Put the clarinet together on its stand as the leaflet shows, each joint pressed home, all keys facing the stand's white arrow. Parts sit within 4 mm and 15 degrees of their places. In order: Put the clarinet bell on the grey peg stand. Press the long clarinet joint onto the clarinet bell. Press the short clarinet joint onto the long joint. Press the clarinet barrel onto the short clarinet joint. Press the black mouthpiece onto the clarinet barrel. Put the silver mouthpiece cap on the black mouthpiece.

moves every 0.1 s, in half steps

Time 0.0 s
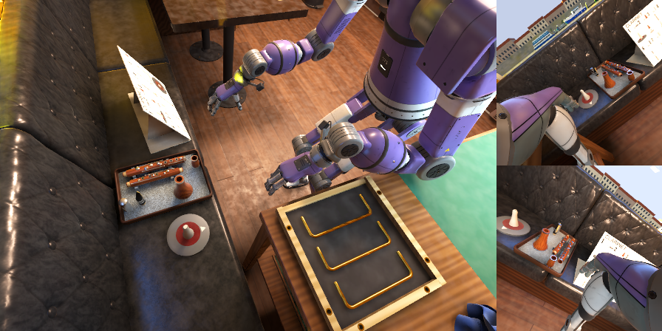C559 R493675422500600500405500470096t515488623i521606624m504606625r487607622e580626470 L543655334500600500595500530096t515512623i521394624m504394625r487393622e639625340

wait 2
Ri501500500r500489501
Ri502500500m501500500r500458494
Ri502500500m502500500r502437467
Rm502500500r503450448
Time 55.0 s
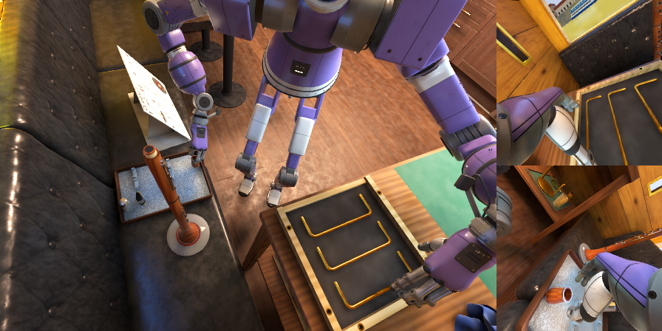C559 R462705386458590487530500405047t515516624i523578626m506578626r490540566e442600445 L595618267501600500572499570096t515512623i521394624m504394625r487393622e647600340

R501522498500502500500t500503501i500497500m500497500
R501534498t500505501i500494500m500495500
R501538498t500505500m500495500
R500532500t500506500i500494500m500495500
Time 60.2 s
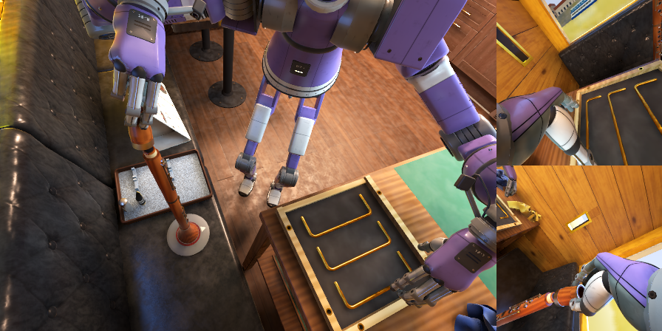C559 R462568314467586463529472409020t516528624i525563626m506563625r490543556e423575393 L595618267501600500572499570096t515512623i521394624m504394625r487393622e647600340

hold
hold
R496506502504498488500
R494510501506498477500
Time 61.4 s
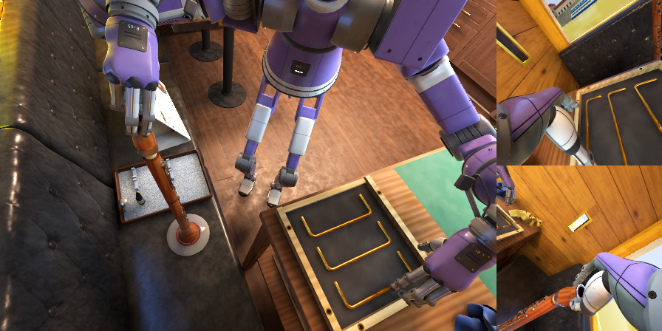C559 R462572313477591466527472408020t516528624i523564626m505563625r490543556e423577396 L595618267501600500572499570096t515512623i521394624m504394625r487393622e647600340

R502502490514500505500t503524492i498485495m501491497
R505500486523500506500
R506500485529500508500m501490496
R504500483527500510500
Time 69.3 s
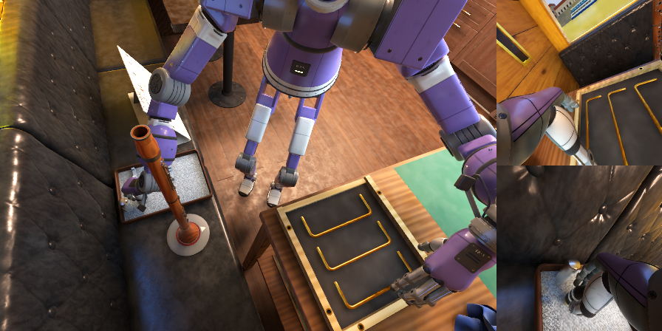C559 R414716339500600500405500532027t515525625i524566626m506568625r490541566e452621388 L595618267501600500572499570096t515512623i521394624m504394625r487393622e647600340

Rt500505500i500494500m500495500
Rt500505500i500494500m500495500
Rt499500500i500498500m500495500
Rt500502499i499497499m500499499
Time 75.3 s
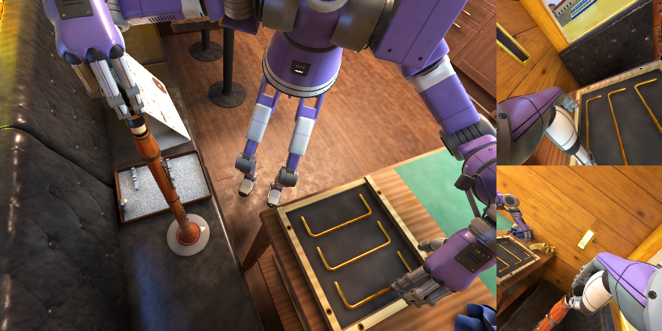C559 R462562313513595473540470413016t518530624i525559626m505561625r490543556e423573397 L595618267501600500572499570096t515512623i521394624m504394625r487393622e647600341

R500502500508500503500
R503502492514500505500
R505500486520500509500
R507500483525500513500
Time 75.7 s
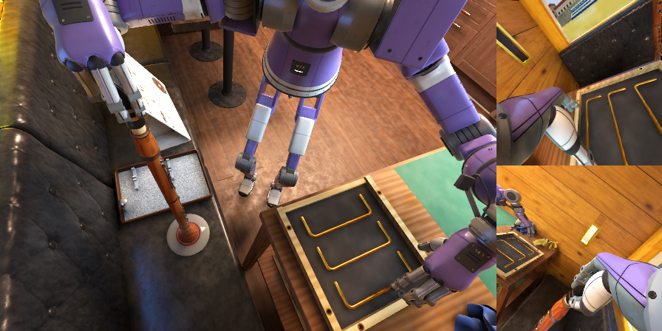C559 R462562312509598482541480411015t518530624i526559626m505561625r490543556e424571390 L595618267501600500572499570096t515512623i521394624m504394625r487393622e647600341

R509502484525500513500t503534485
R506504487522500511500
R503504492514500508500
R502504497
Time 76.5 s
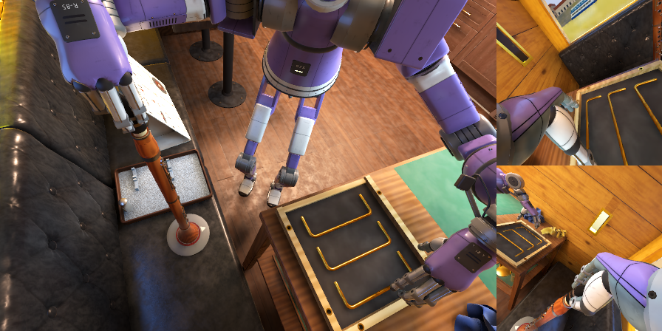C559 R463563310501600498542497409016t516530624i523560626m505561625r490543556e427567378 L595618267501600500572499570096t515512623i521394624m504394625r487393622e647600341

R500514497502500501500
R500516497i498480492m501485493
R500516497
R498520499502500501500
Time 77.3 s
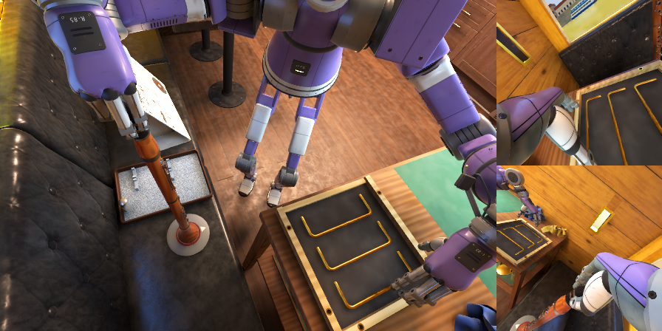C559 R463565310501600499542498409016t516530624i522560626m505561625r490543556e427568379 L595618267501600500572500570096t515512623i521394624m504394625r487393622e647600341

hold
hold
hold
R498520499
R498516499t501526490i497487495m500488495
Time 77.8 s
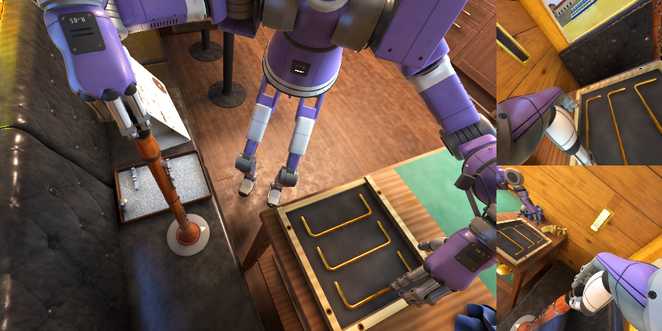C559 R463565310500600499541499409016t517530624i525559625m506562625r490543556e427568379 L595618267501600500572499570096t515512623i521394624m504394625r487393622e647600341

R498510499t500509498i499495499m500496499
R500506500500500500500t500499500i500501500m500501500
R500504500t500499500
R499502502t500499500i500502500m500502500
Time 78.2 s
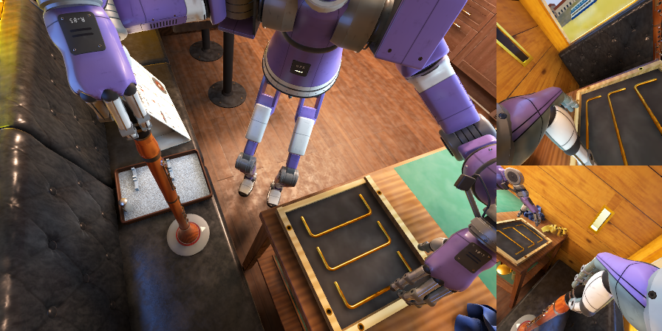C559 R463565310500600499541499409020t517528624i525561626m505563625r490543556e427568378 L595618267501600500572499570096t515512623i521394624m504394625r487393622e647600341

R499498502t500498500i500502500m500502500
R500492500t499495500i500507500m500506500r500499502
R500480500t498490500i500514499m500513500r500499505
R500466500t498489500i499515499m501515500r500499505
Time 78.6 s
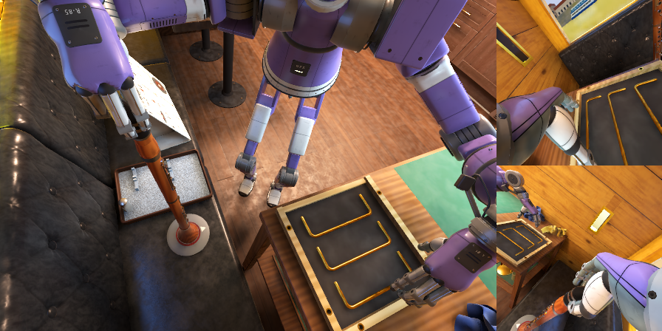C559 R463563310500600499541499409037t516521625i525572625m506573625r490542559e427567378 L595618267501600500572499570096t515512623i521394624m504394625r487393622e647600341

R500454500i499510500m501509500r500499505
R497446498i499504500r500499505e507464480
R485446494499500502500r500499504e503454492
R469460488499502504500r500499503e500458503
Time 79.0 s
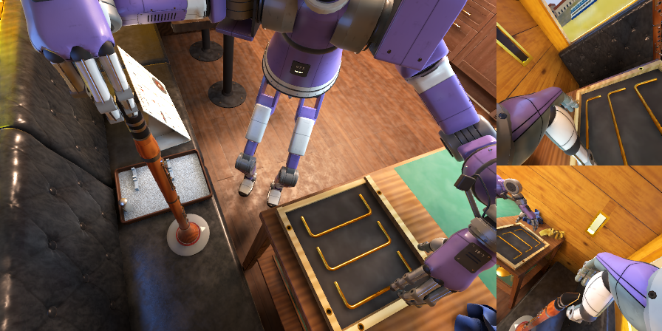C559 R461552309500600499541499409049t515515624i524579625m506579625r490541565e428560374 L595618267501600500572499570096t515512623i521394624m504394625r487393622e647601340

R448486483499506509500
R433522480498512516500
R434556486498516523500
R440580492499518529500t500501500
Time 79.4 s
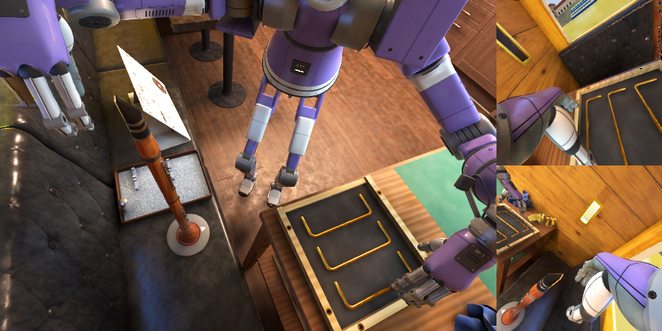C559 R448558305487599499533503406049t515515624i524579625m506579625r490540566e427559377 L595619267501600500572499570096t515512623i521394624m504394625r487393622e647600341

R450598501498520530500i500499500m500499500
R457606509498520530500
R465608515499518529500
R471608516499516526500
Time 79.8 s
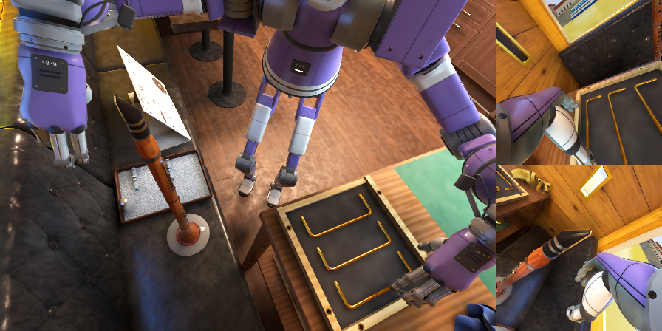C559 R438580307465594501518508402048t515515624i524578625m506578625r490540566e424567388 L595618267501600500572499570096t515512623i521394624m504394625r487393622e647600341

R475612519499516526500
R477610523499514526500
R477612525498514523500e495520545
R480610525498512520500e497518539
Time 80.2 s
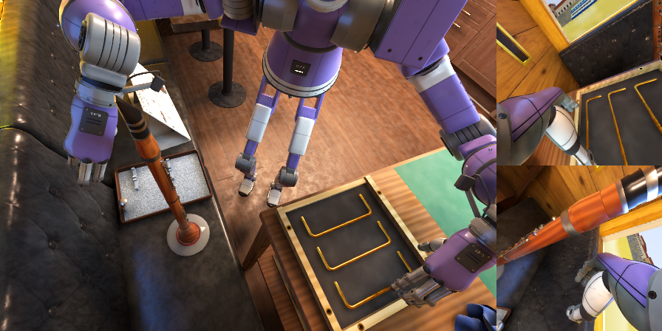C559 R432604312449586505505509401048t515515624i524578625m506578625r490540566e422572399 L595619267501600500572499570096t515512623i521394624m504394625r487393622e647600341

R482608526498510520500
R480610528499508519500
R478610528498508516500
R476610527498506516500
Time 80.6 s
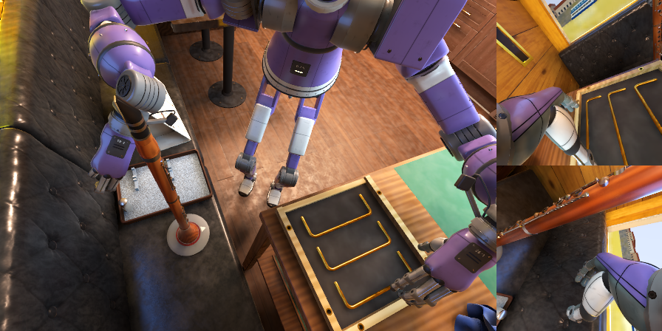C559 R427627318439579507498507400048t515515624i524578625m506578625r490540566e423578405 L595618267501600500572499570096t515512623i521394624m504394625r487393622e647600340

R474610526498504513500
R474610526496504512500
R473608525498502510500
R471608524499500509500e509528504
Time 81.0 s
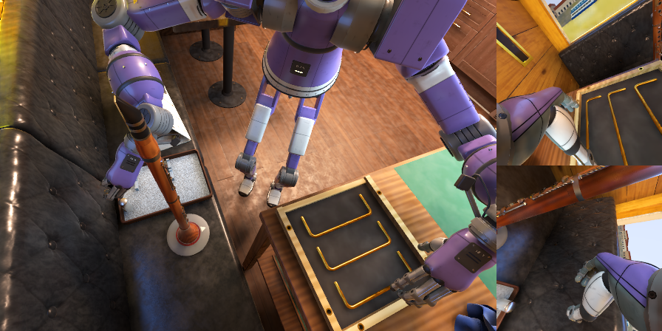C559 R421650324433573508495506400048t515515624i524578625m506578625r490540566e424585408 L595618267501600500572499570096t515512623i521394624m504394625r487393622e647600340

R468610524497498508500
R468606521495498507500
R467608523497498505500
R465608522496498502500
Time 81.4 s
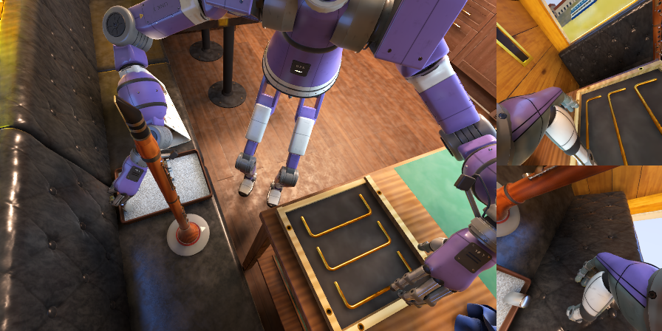C559 R414673328429571505496503400048t515515624i524578625m506578625r490540566e428593408 L595618267501600500572499570096t515512623i521394624m504394625r487393622e647600341

R463608521496496502500
R462606520496496502500e525548488
R463598518e527548482
R468586514497498500500e530548482
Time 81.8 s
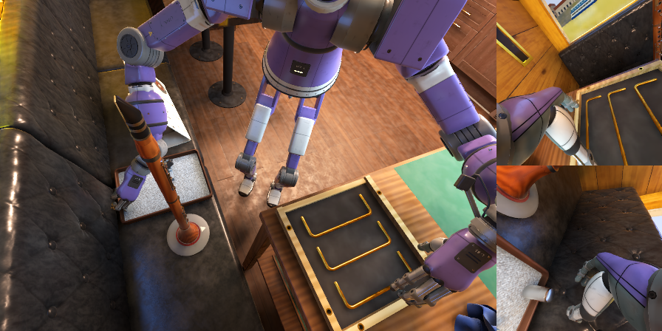C559 R406695332428570502498501400048t515515624i524578625m506578625r490540566e433603406 L595619267501600500572499570096t515512623i521394624m504394625r487393622e647600340

R478564511e528538485
R485540507
R492518504
R497506500
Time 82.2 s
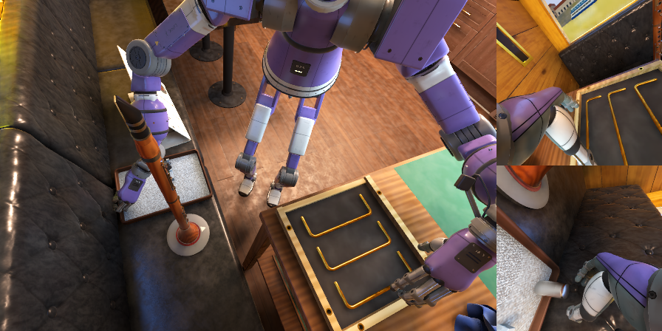C559 R403703333428570501499501400048t515515624i524578625m506578625r490540566e437609404 L595618267501600500572499570096t515512623i521394624m504394625r487393622e647600341

hold
hold
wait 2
R500508500
R500520500499500502500
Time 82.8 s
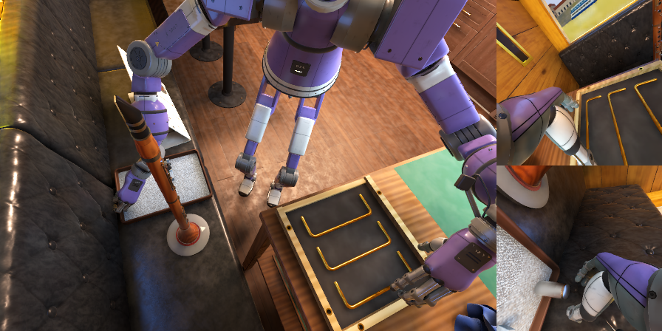C559 R403704333428570501499500400048t515515624i524578625m506578625r490540566e438610403 L595618267501600500572499570096t515512623i521394624m504394625r487393622e647600341

R501534498
R500542500t500503500i500498500m500498500
R502540501t500505500i500496500m500495500
R502532501i500496500
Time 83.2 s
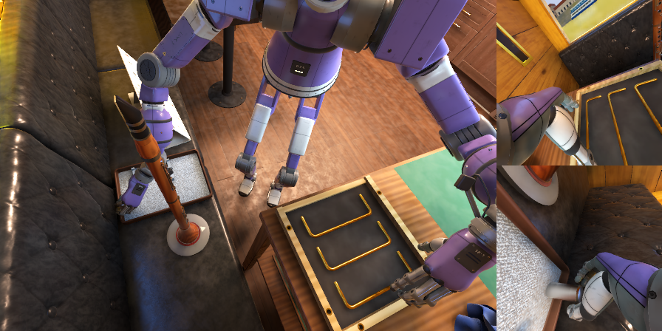C559 R403712333428569501499500400041t515519624i524575625m506575625r490540566e444616400 L595618267501600500572499570096t515512623i521394624m504394625r487393622e647600340

R500522500t500504500i500495500m500496500
R500512500t500504500i500496500m500496500
Rt500504500i500496500m500496500
Rt500504500i500496500m500496500
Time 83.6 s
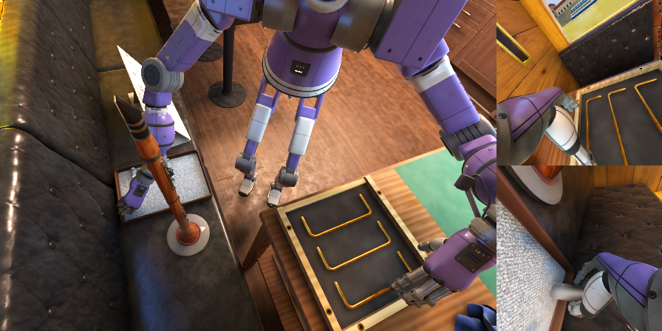C559 R403714333428569501499500400032t516523625i524570625m506570625r490540566e446618398 L595618267501600500572499570096t515512623i521394624m504394625r487393622e647600341

Rt499504500i500496500m500496500
Rt499505500i500496500m500496500
Rt499500500i500496500m500495500
Rt501506498i499498499m500498499
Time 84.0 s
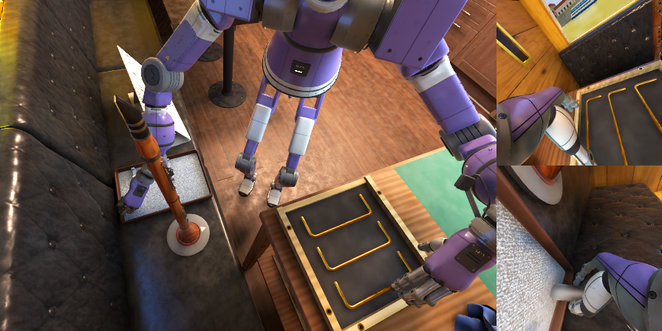C559 R403714333428569501499500400028t515524625i524566625m506566626r490540566e446618398 L595618267501600500572499570096t515512623i521394624m504394625r487393622e647600341

Rt502518495i498494498m500494497r500500498
Rt503529490i498490497m499490495r500500497
Rt503530489i498487496m499487494
R500492500t503528490i498486496m499486495r500500497
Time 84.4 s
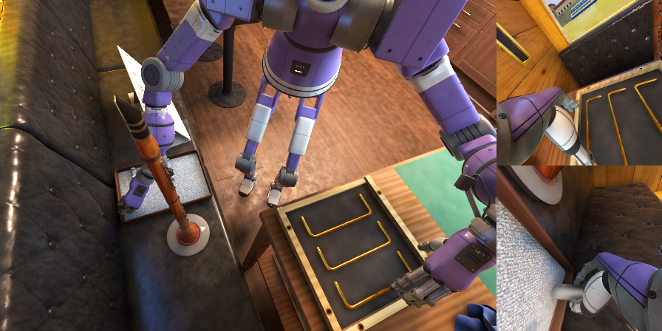C559 R403714333428569501499500400024t515528624i523567625m506567625r490540563e446618398 L595618267501600500572499570096t515512623i521394624m504394625r487393622e647600341

R501482498i498485496r500500497
R509466494498498499500
R519448487500496497500t502527490r500500497
R532430476502494497500e456452518
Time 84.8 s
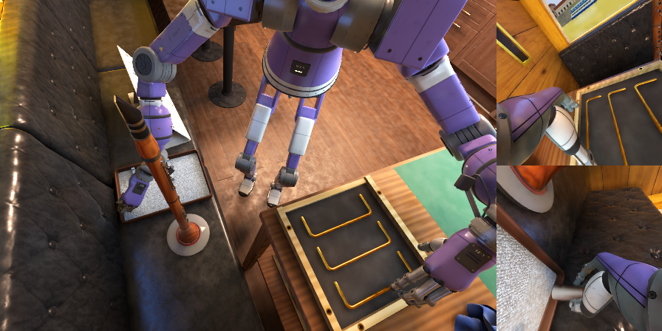C559 R406705331429570499501500400024t515528624i523566625m506566625r490540559e441613402 L595618267501600500572499570096t515512623i521394624m504394625r487393622e647600341

R540420467502494497500e457448509
R545414463502492497500r500501498
R546406459502490497500
R539404462502490497500
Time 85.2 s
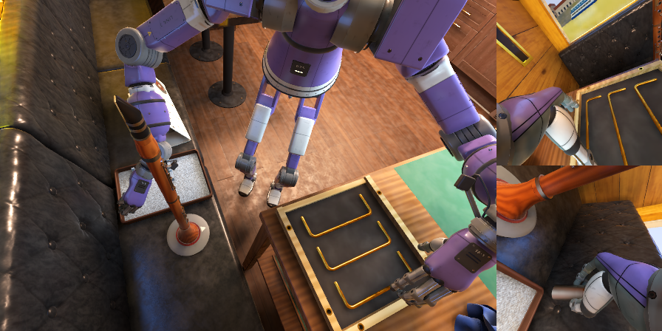C559 R416687323431572496507501400024t515528624i523566625m506566625r490541557e433603404 L595618267501600500572499570096t515512623i521394624m504394625r487393622e647600340

R535400461501490496500r500501499
R531398463501490496500
R527398465501492496500e475448497
R521392466502492497500
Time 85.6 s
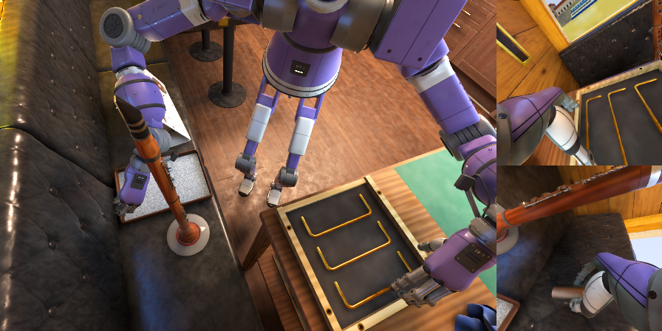C559 R422665316433574492514502401024t515528624i523566625m506566625r490542556e427592405 L595619267501600500572499570096t515512623i521394624m504394625r487393622e647600340

R517394468502490497500
R514394470501490496500
R512394472501492496500
R511392474500492497500
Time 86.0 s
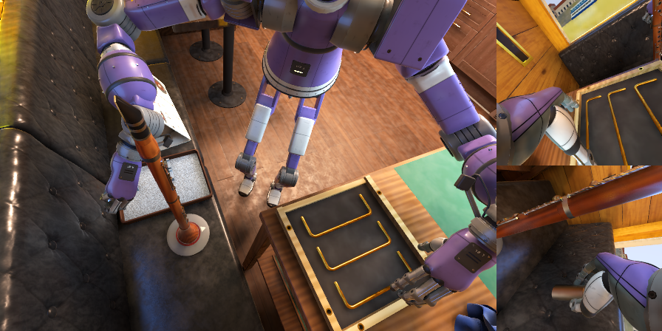C559 R426642309436576488521502402024t515528624i523566625m506566625r490542556e424583405 L595618267501600500572499570096t515512623i521394624m504394625r487393622e647600340

R511392474501490498500
R508390474501490498500
R507392476500490497500e494464491
R509390477498490499500t501527490r499501499e494464491
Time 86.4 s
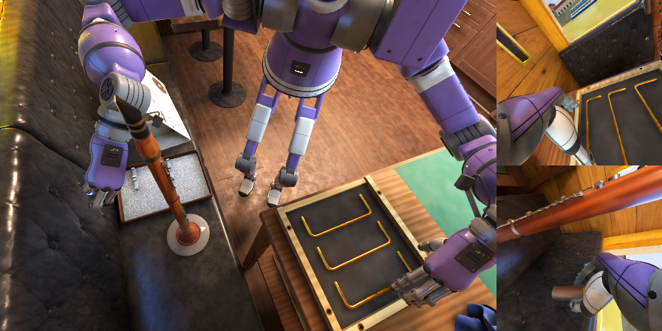C559 R428618304438577483528502404024t515528624i523566625m506566625r490542556e422575404 L595618267501600500572499570096t515512623i521394624m504394625r487393622e647600340

R509392480500492500500
R511388478500490500500
R511392481498490499500
R513390482498490499500
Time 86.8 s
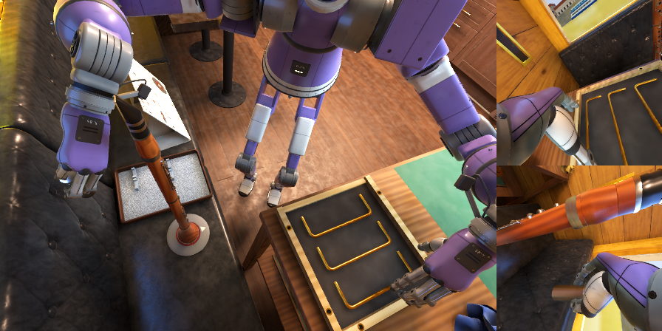C559 R430595300439577478535501406024t514528624i523566625m506566625r489543555e422570400 L595619267501600500572499570096t515512623i521394624m504394625r487393622e647600340

R513390485500490500500
R515390486499490502500e504466463
R516392487499492502500
R520390489496490502500
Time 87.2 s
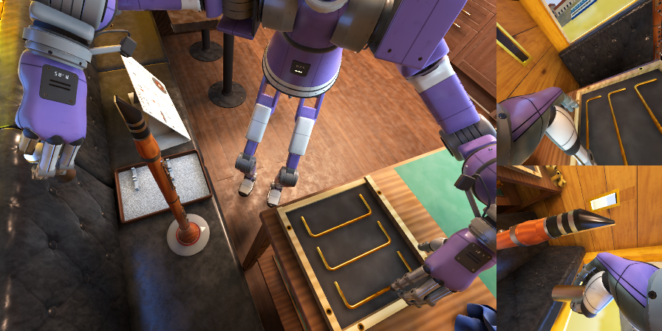C559 R434571297441576473542501409024t514528624i523566625m506566625r489543555e422563393 L595618267501600500572499570096t515512623i521394624m504394625r487393622e647600340

R526392494496490502500
R530396502499490502500
R539398508499490502500
R550408516498490503500
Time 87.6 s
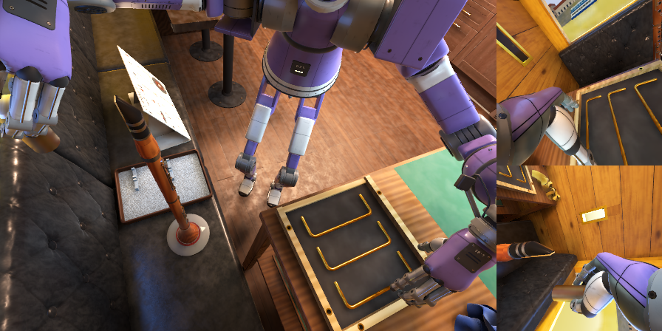C559 R441549297442575467549500413024t514528624i523566625m506566625r489543555e425556384 L595619267501600500572499570096t515512623i521394624m504394625r487393622e647600340

R559418524498490503500e515456472
R571432535498490503500e513456482
R577452544498492503500
R572478544498492503500
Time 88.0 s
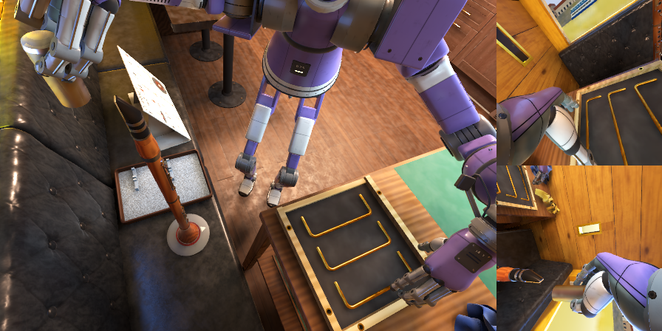C559 R457536305442572462555500417024t514528624i523566625m506566625r489543555e427547380 L595618267501600500572499570096t515512623i521394624m504394625r487393622e647600340

R560500537499492502500
R539512525
R520514514500498500500
R508510506
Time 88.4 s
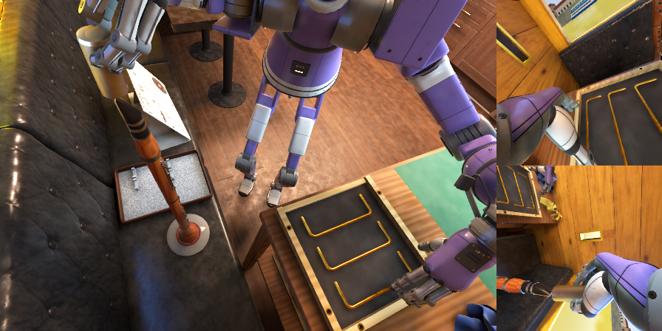C559 R464538310443571459558500418024t514528624i523566625m506566625r489543555e427547380 L595618267501600500572499570096t515512623i521394624m504394625r487393622e647600340

hold
hold
R497506500502500494500
R494512501502500490500
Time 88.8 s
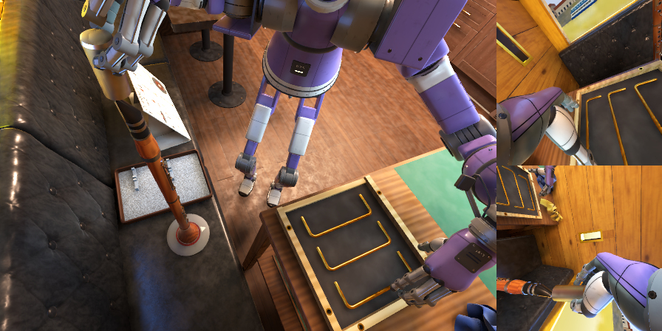C559 R464539310445573460558499418024t514528624i523566625m506566625r489543555e427547380 L595619267501600500572499570096t515512623i521394624m504394625r487393622e647600340

R493520500502500490500
R496528499502500490500
R500536500t503527491i499486495m500486494
R503540500
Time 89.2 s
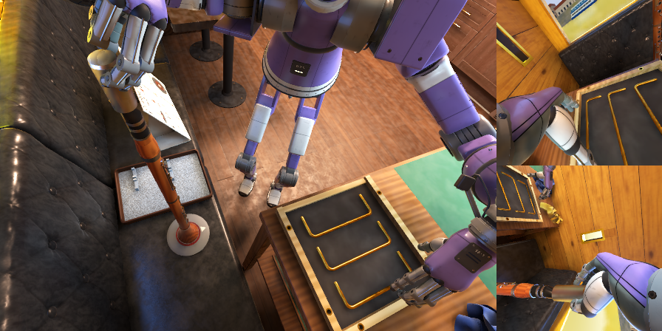C559 R463546310449577461558496418024t514528624i524566625m506566625r489543555e426551383 L595618267501600500572499570096t515512623i521394624m504394625r487393622e647600340

R504542501
R503542500
R500540500
R500538500
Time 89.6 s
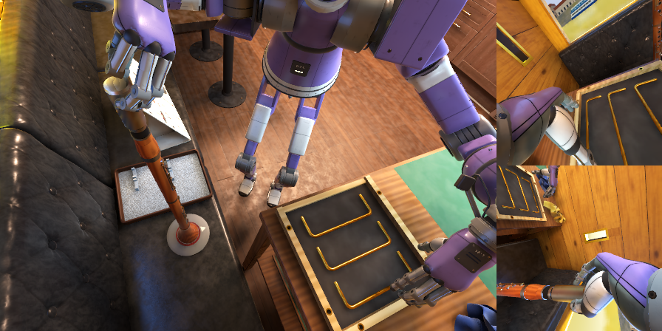C559 R464554310449577461558497418024t514527624i524565625m506566625r489543555e424555386 L595618267501600500572499570096t515512623i521394624m504394625r487393622e647600340

R500530500t504528490
R500522500
R500518500
R498514499502500501500
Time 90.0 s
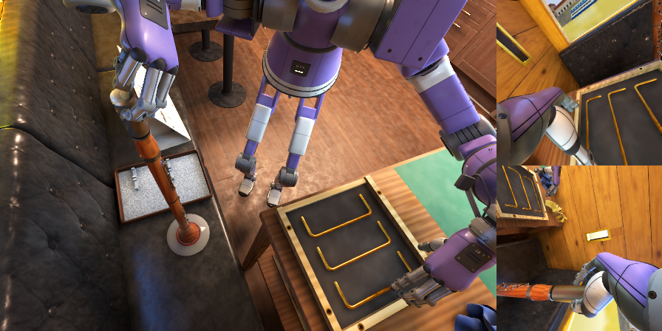C559 R464558310449576460558496418024t513527624i524565625m506566625r489543555e423558388 L595618267501600500572499570096t515512623i521394624m504394625r487393622e647600340

R498516499
R497516498t506528490
R497514498
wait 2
R498512499t508528490
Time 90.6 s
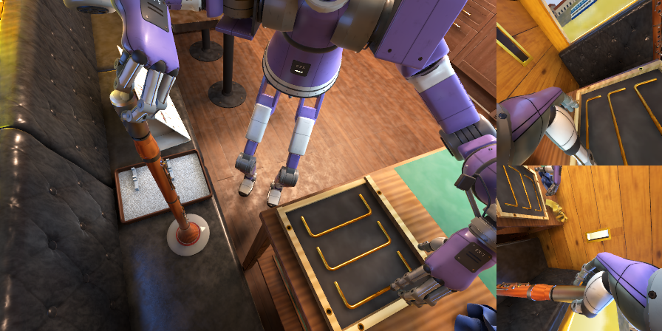C559 R464559310449576460558496418023t512527624i524565624m506566625r489543555e423558388 L595618267501600500572499570096t515512623i521394624m504394625r487393622e647600341

R498508499t506522493i498491497m500490496
R498506499t502507498i499497499m500496499
R498504499t499500500i500501500m500501500
R498502499t500499500m500501500
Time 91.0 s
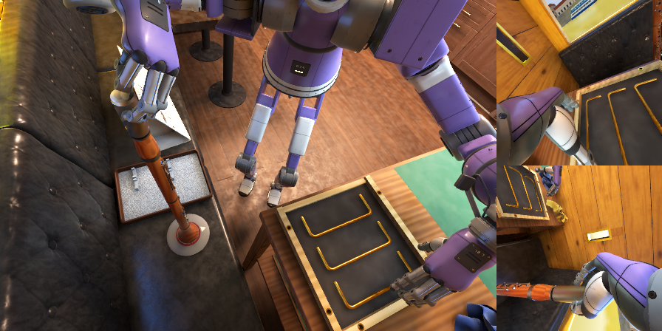C559 R464559310449577461558497418027t512525624i524566624m506567625r489543555e424558388 L595619267501600500572499570096t515512623i521394624m504394625r487393622e647600340

R498500499500500500500t500499500i501502500m500502500
R500498500t500499500i500502500m500502500
R500494503t501494500i500506500m500506500r500499502
R504482505t502489500i500512501m500511500r500499505e501484498
R509470509t502489500i500512501m500511500
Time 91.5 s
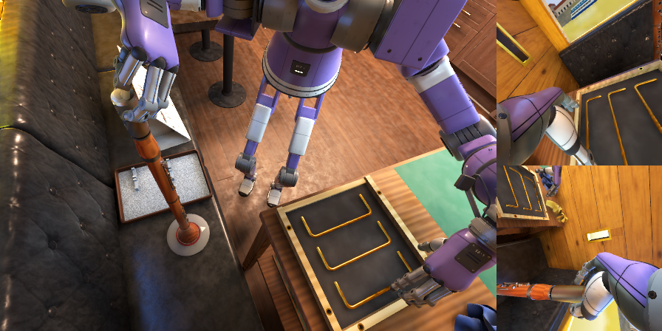C559 R464557310449576461558497418040t513519624i524573625m506574625r489542557e424556388 L595619267501600500572499570096t515512623i521394624m504394625r487393622e647600340

R513458519t502493500i500507500r501499505
R515448535r501499505
R511448557r500499505
R506454575i500501500r500499503
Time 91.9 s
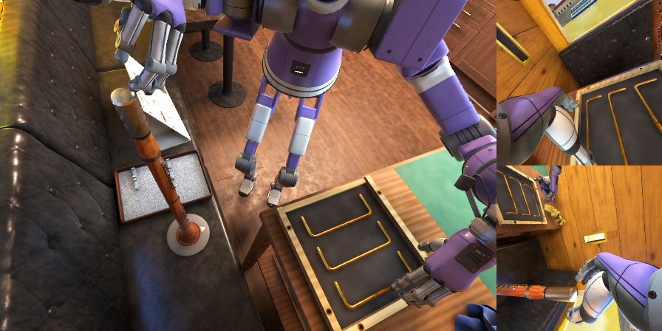C559 R467547318449576461558497418053t515512624i524580625m506581625r490541564e424551387 L595618267501600500572499570096t515512623i521394624m504394625r487393622e647600340

R501466586r500499502
R498476582
R498484565
R498490540
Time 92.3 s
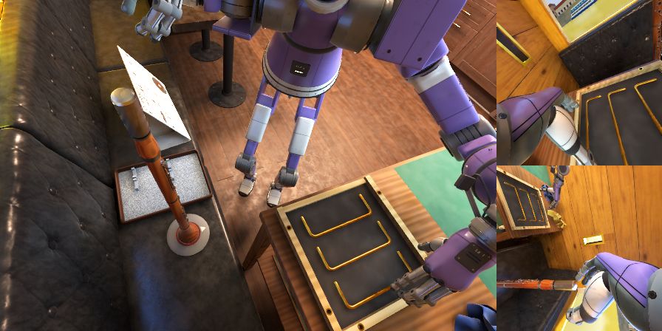C559 R467541335449576460558497418054t515512624i524581625m506581625r490540566e423548396 L595618267501600500572499570096t515512623i521394624m504394625r487393622e647600340

R499496519t500501500
hold
hold
R500500500
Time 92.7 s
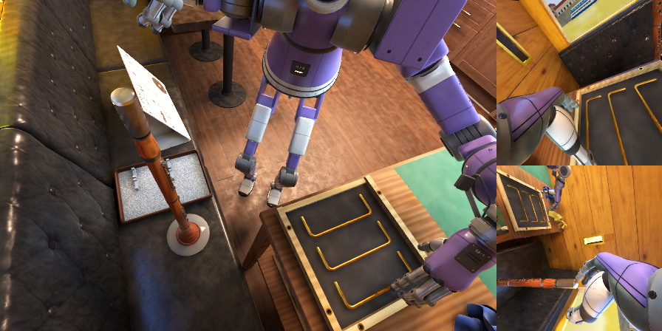C559 R467541337449576461558497418053t515513624i524581625m506581625r490540566e423548397 L595618267501600500572499570096t515512623i521394624m504394625r487393622e647600340

hold
hold
hold
hold
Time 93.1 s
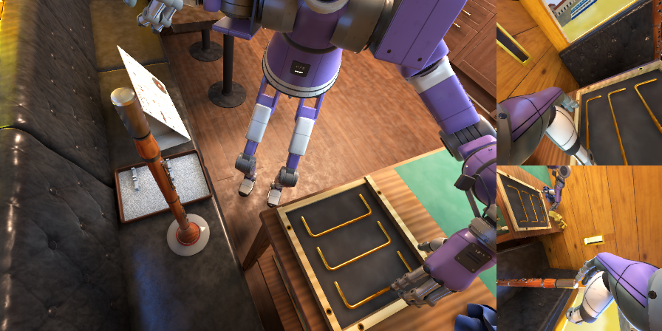C559 R467541337449576461558497418053t515513624i524581625m506581625r490540566e423548397 L595618267501600500572499570096t515512623i521394624m504394625r487393622e647600340

hold
hold
hold
hold
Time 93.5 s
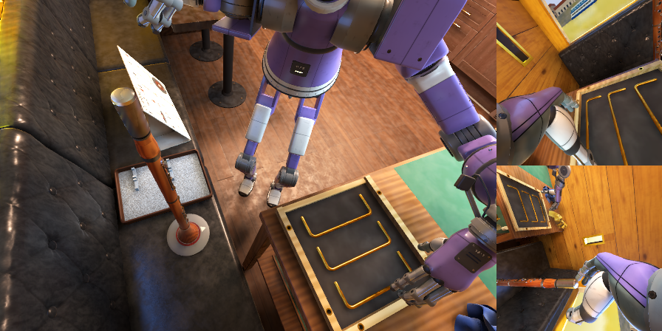C559 R467541337449576461558497418053t515513624i524581625m506581625r490540566e423548397 L595618267501600500572499570096t515512623i521394624m504394625r487393622e647600340

done
